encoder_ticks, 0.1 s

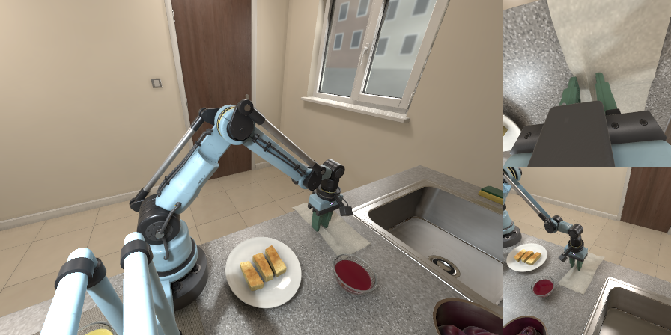R joints 3 44 130 0 90 -92, 461 -27 924, 0 0 -100, 100 -2 0, 28. Camera 40 -358 1404, 39 79 -47, 90 -44 0
2086,2545,3533,2047,3075,997,28

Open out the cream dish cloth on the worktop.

2086,2548,3534,2047,3075,997,27
